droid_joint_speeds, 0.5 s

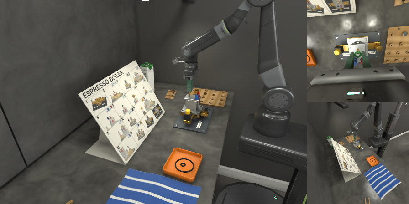R joints -8 25 98 0 57 0, 474 -9 184, 0 0 -100, 14 -99 0, 22. Torso joints 480. Base. Camera 83 992 664, 47 -75 -46, -86 -51 -4

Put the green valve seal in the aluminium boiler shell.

[0.00, 0.03, 0.03, 0.00, -0.06, 0.00, 0.85, 0.000, 0.000, 0.000, 0.000]
